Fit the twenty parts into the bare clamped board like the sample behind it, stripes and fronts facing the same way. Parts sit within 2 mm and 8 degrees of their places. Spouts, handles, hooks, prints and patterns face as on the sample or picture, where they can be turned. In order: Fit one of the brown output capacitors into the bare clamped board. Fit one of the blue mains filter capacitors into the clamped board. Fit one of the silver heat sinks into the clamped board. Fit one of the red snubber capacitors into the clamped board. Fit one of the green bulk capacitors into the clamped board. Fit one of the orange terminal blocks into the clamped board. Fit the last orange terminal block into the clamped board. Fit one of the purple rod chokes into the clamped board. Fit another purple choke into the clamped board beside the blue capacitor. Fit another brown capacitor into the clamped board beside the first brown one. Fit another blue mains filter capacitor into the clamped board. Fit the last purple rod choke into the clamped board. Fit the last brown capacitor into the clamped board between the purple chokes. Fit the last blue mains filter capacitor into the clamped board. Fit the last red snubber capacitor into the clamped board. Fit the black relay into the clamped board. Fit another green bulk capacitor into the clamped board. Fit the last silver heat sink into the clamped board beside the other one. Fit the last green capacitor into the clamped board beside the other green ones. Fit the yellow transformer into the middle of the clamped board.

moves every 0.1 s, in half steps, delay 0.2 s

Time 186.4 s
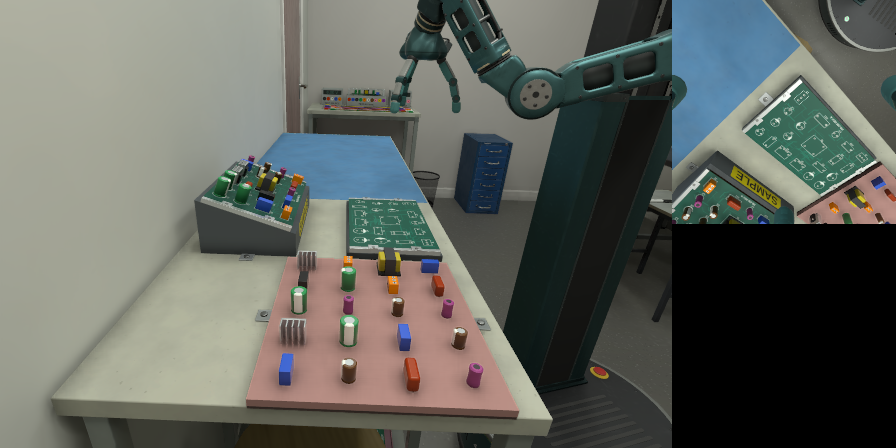C524 R545523474500600500525500403148t500416653i573542653m427542653e593513443

hold
R498502495500498500500t500506500i495497500m505497500
R491504484500496500500t500512500i490494500m510494500
R483506470500494500500i490494500m510494500
R475510457500490500500t500509500i491495500m509495500
R469516440500486500500t500506500i491495500m509495500
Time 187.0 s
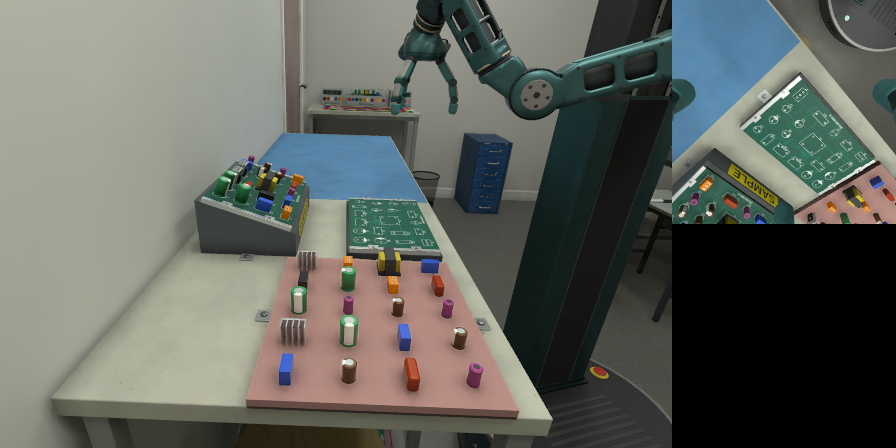C524 R543524470500600500528500404131t500426653i564537653m436537653e592514441

R462520422502482501500t500505500i491495500m509495500
R460522411502478501500t500505500i491495500m509495500
R463524403500478500500t500507500i491495500m509495500
R467526398500478500500t500508500i490495500m509495500
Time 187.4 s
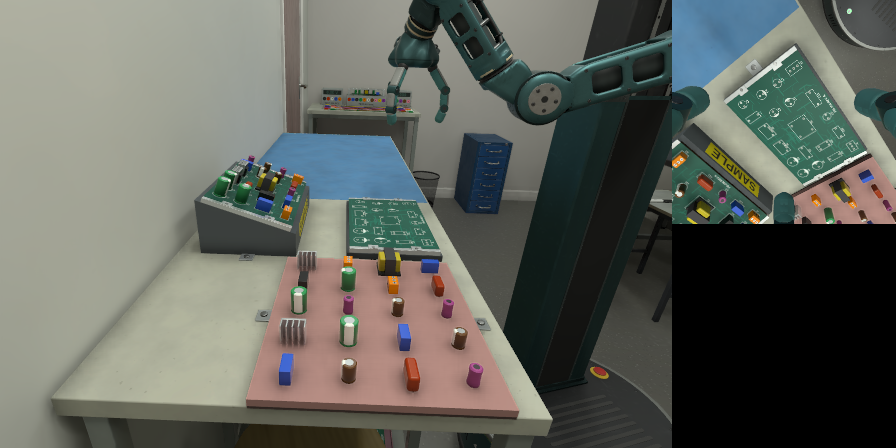C524 R536528457500600501539501408113t500433653i555532653m445532653e591515433

R469526397500478500500t500508500i490494500m510494500
R476524397500478500500t500508500i490494500m510494500
R480524397499478502500t500508500i490494500m510494500
R485526395497478501500t500508500i490494500m510494500
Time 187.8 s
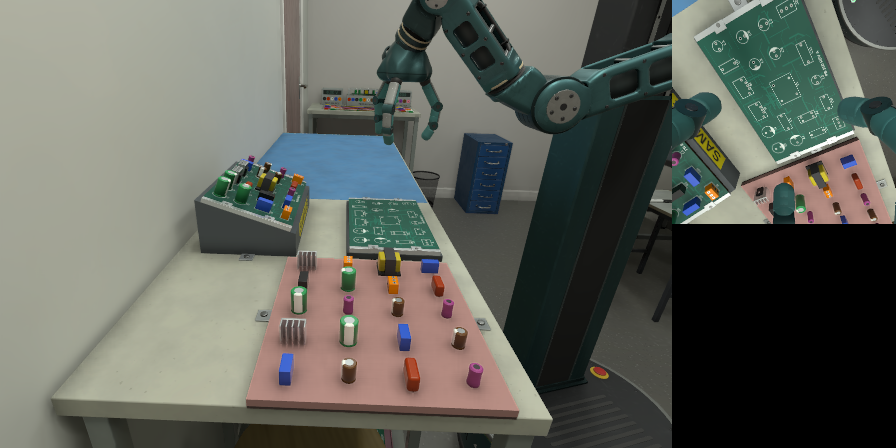C524 R528534432501600501556501417087t500443653i543525653m457525653e590516417

R489526396498480499500t500508500i489494500m511494500
R493526395500480500500t500511500i489494500m511494500
R499526393499478502500t500512500i489493500m511494500
R504524397497480501500t500512500i493496500m510494500
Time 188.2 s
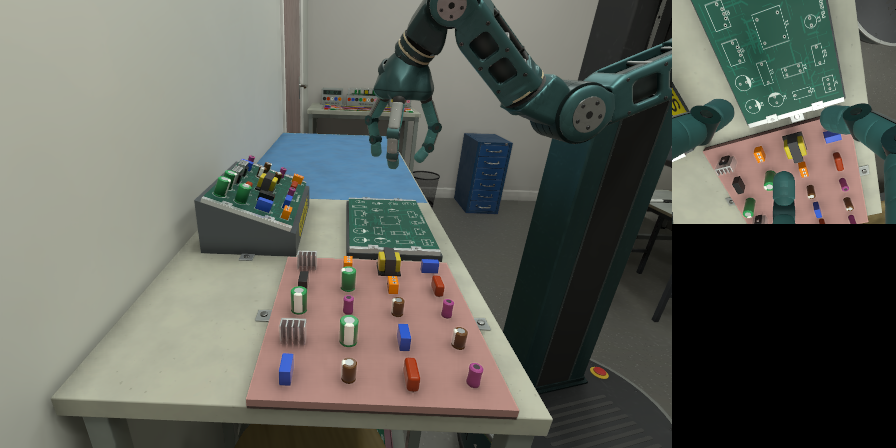C524 R526539411500600501567500426065t500452653i532519653m468519653e591518408

R507522405498480499500t500513499i495497499m505497499
R509520418500484500500t500513499i496498499m504498499
R510516433500486500500t500504499i494496498m506496498
R508512454498490499500t500513495i480488491m520489491
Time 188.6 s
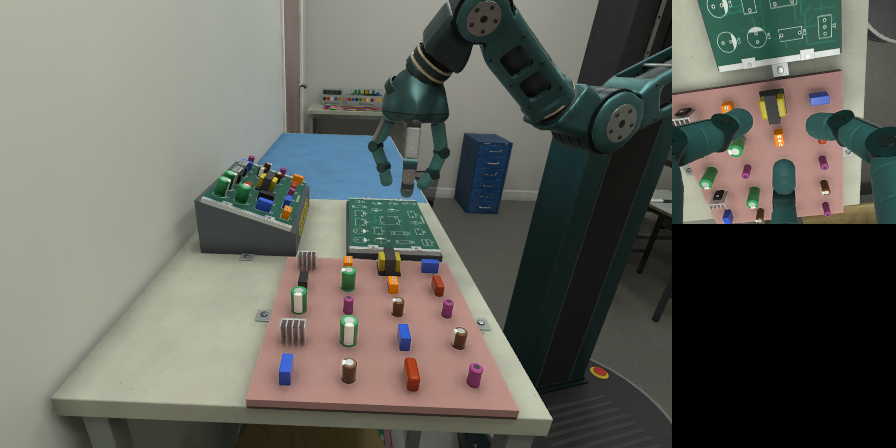C524 R527545387500600501578500438039t500469652i523513652m478513652e595519394

R507508470497494501500t500503500i500500501m500500501
R504504484i504502502m495503502
Rt500496502i507504503m493504503
Rt500500501i505503501m495503501
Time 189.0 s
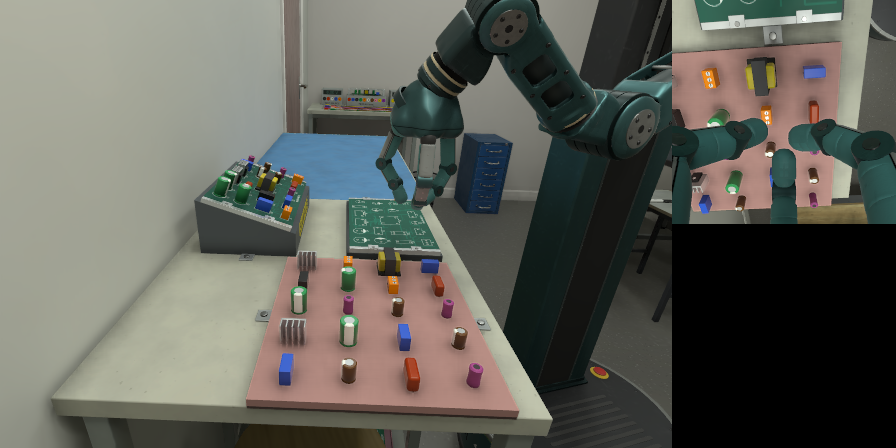C524 R528547380500600500581500442019t500477650i514508650m487508650e597520391

R500500500
Ri502501501
hold
hold
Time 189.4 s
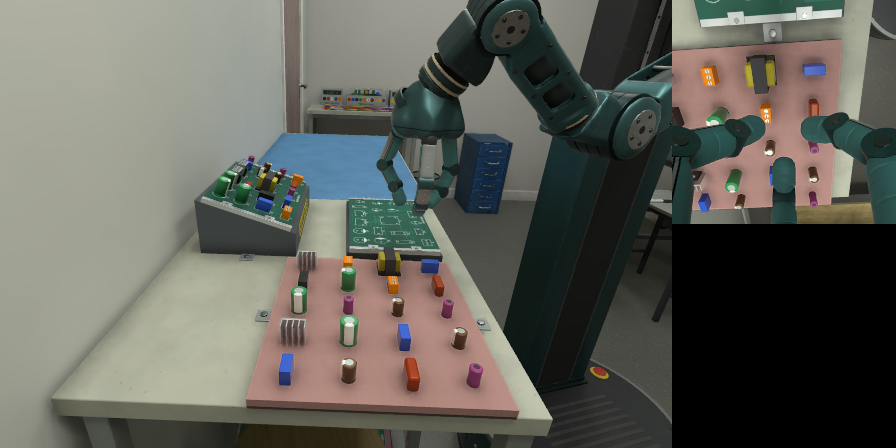C524 R528547379500600500581500442031t500475652i521512652m480512652e597520391

Re502494501
Re504490501
R500502500e506490502
Re506490502
Re506486502
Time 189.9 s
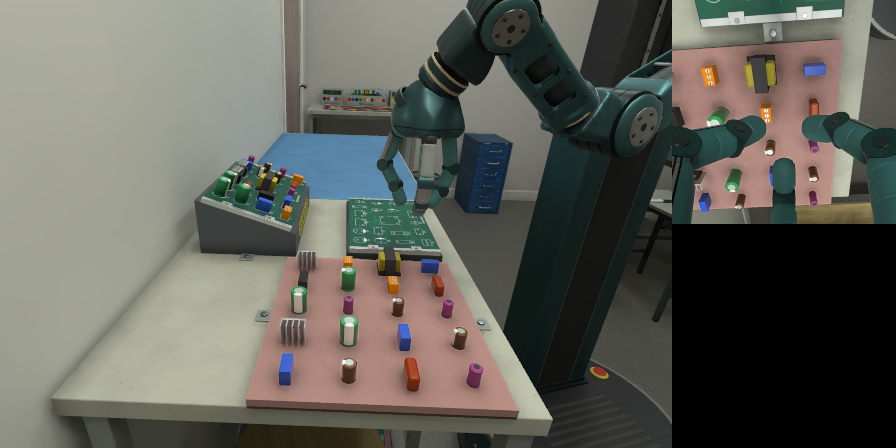C524 R528547379500600500581500442032t500476652i521512653m479512652e598519391

Re508484503
Re508482503
Re508480503
Re509478503
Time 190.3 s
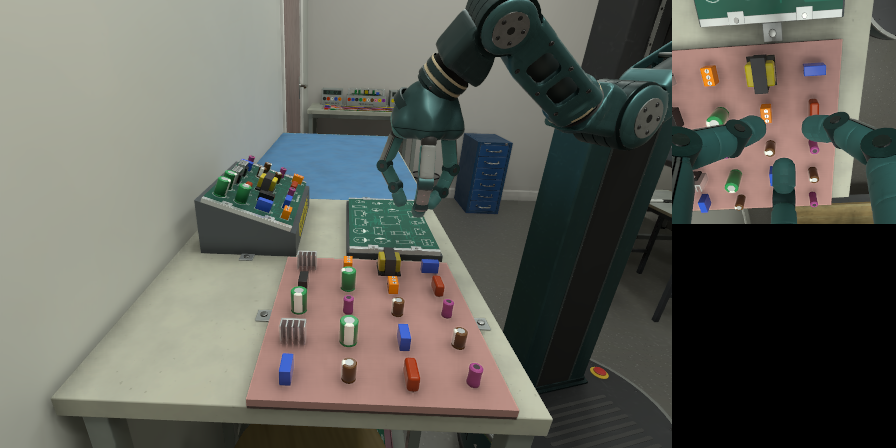C524 R528547379500600500581500442032t500476652i521512653m479512652e599516391

Re509476503
Re509474503
Re509472503
Re508470503
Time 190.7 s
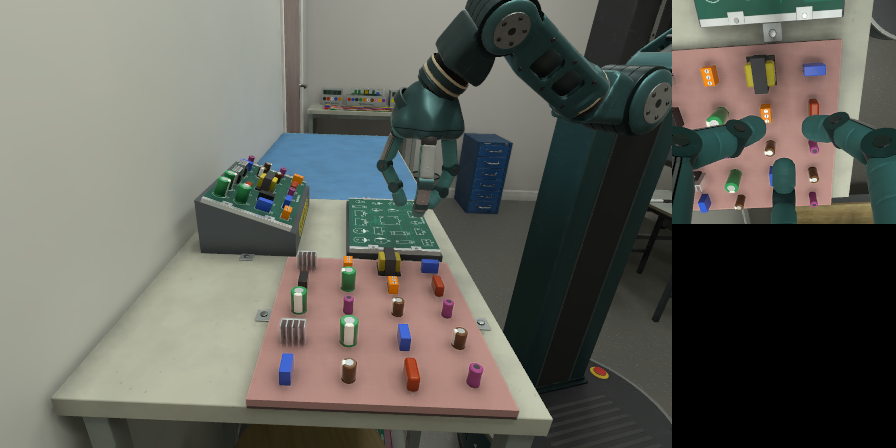C524 R528547379500600500581500442032t500476652i521512653m479512652e601509392

Re508470503
Re508470503
Re506468502
Re506466502
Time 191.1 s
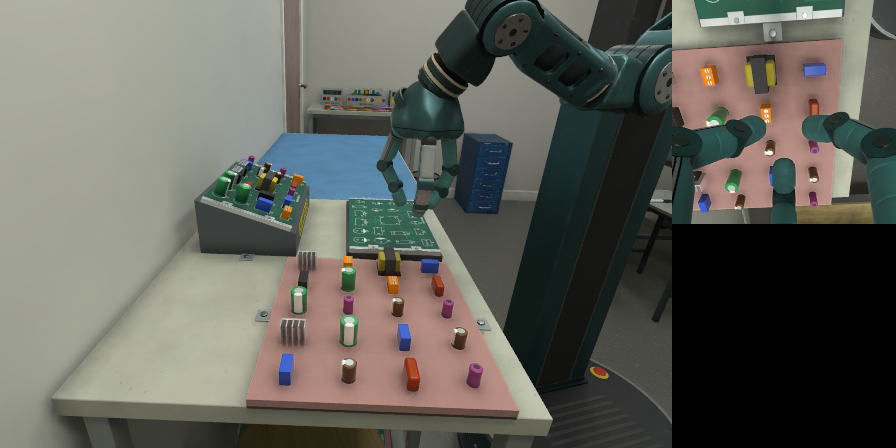C524 R528547379500600500581500442032t500476652i521512653m479512652e603504393

Re506464502
Re504466501
Re502468501
Re502470501
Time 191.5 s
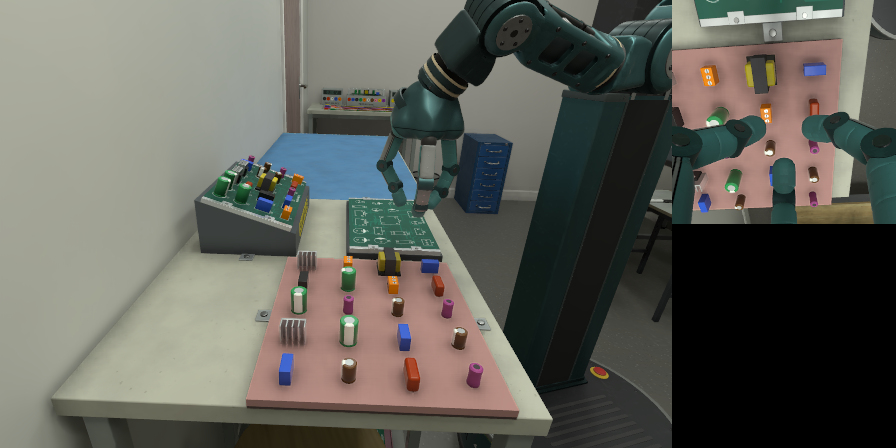C524 R528547379500600500581500442032t500476652i521512653m479512652e604495393

R500498500e500472500
Re500474500
Re500478500
Re500482500
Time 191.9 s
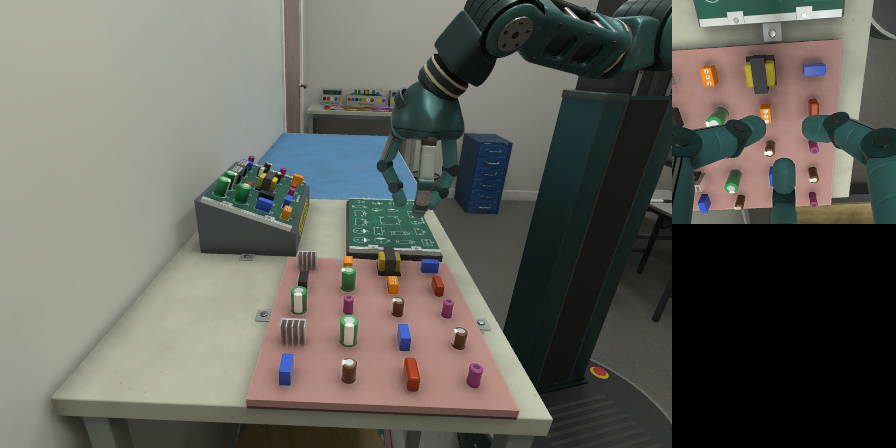C524 R528547379500600500581500442032t500476652i521512653m479512652e604490393

R500498500
Re500490500
hold
hold
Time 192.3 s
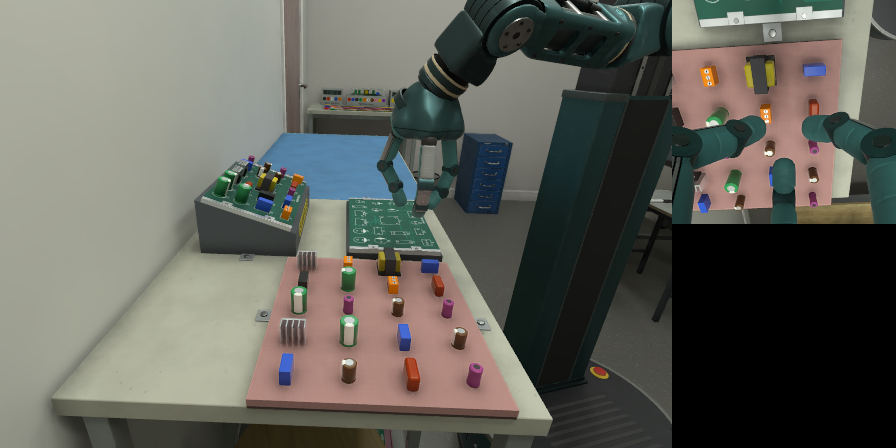C524 R528547379500600500581500442032t500476652i521512653m479512652e604486393

hold
hold
hold
R503498499500498500500
B501500499
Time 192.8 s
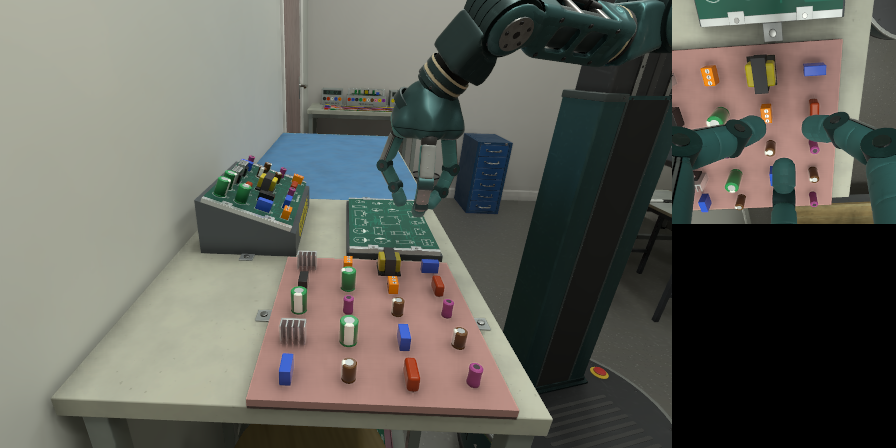C524 R528547379500600500581500442032t500476652i521512653m479512652e604485393

B501500498
B501500497
B501500496
B501500495
